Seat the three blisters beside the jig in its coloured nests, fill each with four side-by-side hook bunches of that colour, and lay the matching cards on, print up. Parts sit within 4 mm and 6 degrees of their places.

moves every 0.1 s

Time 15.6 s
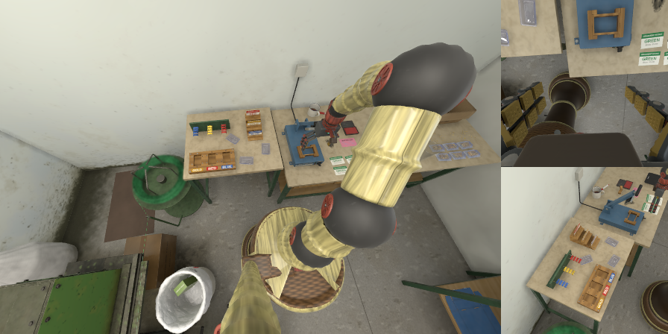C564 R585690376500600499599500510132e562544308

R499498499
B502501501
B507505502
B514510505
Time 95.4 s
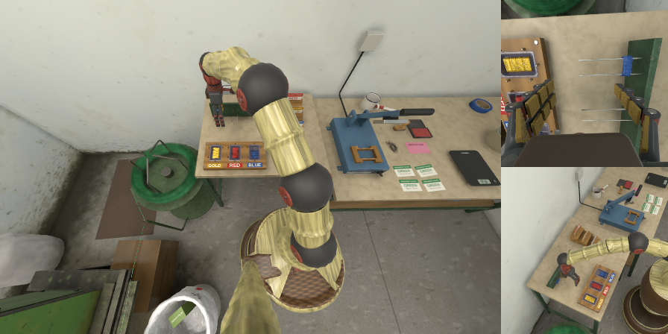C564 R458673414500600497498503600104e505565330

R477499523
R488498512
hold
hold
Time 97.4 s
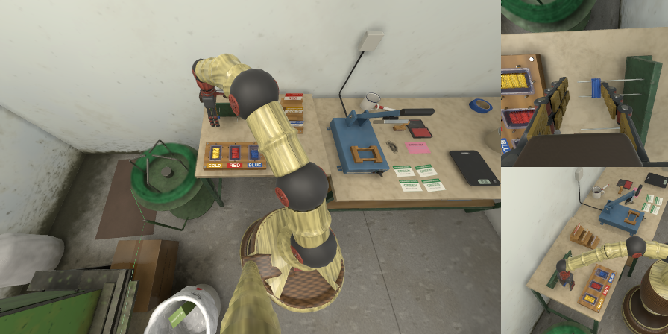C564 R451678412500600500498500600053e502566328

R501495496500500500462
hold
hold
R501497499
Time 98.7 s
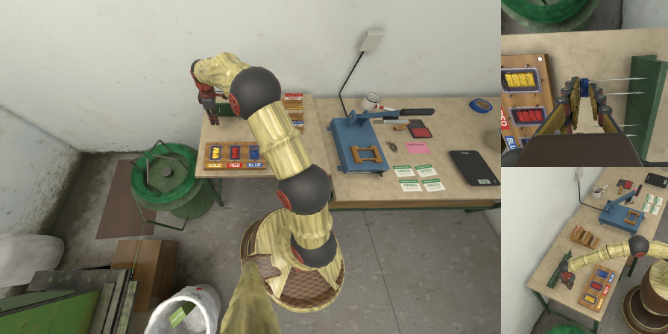C564 R451676408500600500498500600016e502563325

R513500474
R526502466
R540503467
R549503472
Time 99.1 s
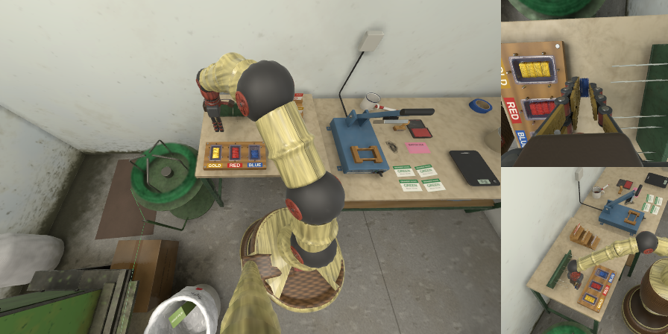C564 R460677396500600501498499600016e508555318

R554505477
R554506478
R554506477
R553505476
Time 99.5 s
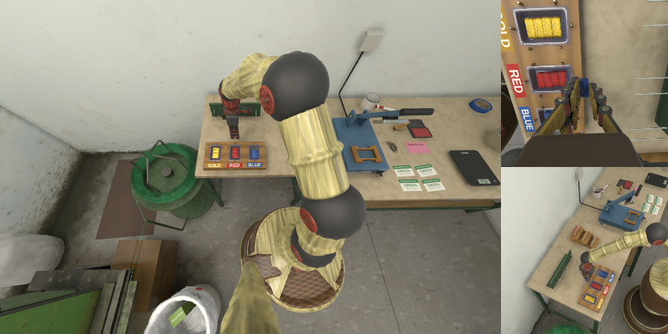C564 R481680387499600500498500600016e519548311

R552505477
R549507479
R540508483
R529508488
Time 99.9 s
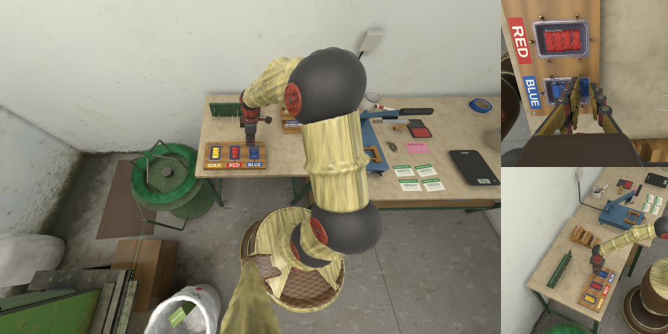C564 R500684379499600500498500600016e527544306

R515505494
R506502497
hold
hold
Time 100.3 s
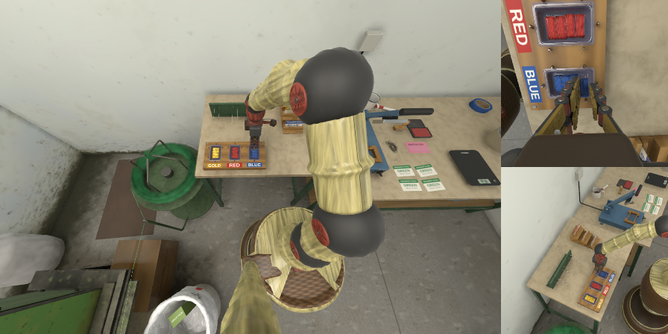C564 R504686378500600500498500600016e528544305

hold
R500504499504500500500
R499510498507500500500
R500512497
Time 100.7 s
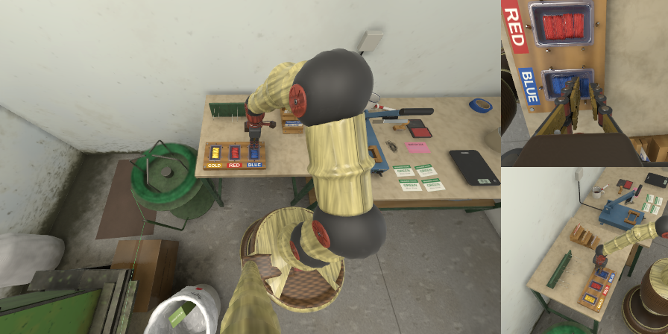C564 R503688378500600505498495600016e528544304

R501509498
R501505497501500500500
R501501495501500500504
R501498496
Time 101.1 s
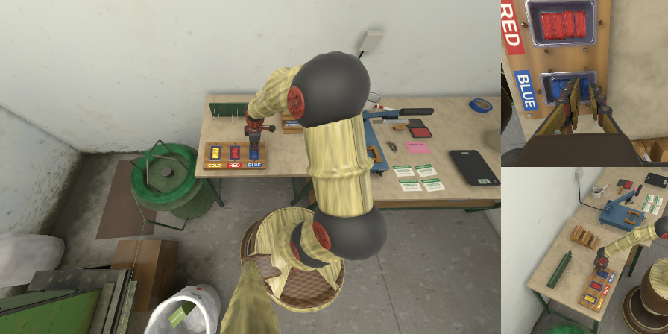C564 R503691377500600507498493600016e528545304

R501498499
hold
hold
hold
